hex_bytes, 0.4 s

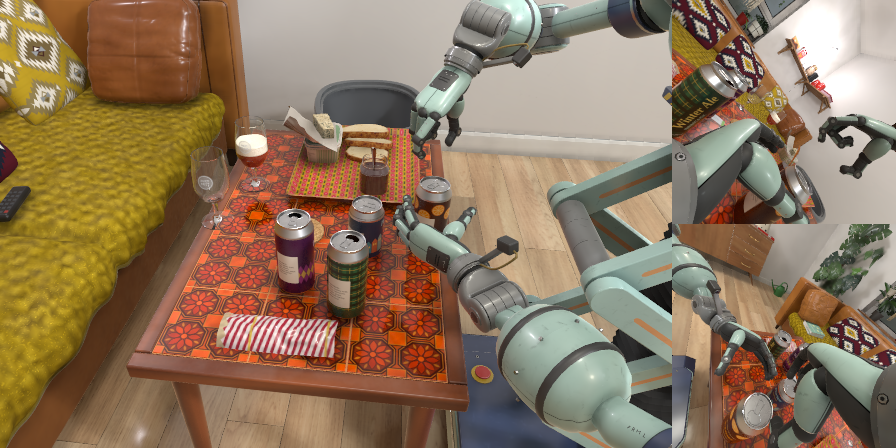R 177 425 784, 0 100 1, -76 1 -65, 38, tips 15 10 113, 15 83 114, 6 43 74, -10 40 66. L 179 494 708, 26 0 96, 96 -1 -26, 94, tips 15 8 124, 21 -101 125, 4 -101 125, -13 -102 122. Camera 641, 1 60 80, 100 -1 0

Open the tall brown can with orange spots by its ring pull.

8137BB89C8038018389B98008008008008008008008008008008008006617E897D80080080005F7FF7F37FD7FF80E800800800800800800800
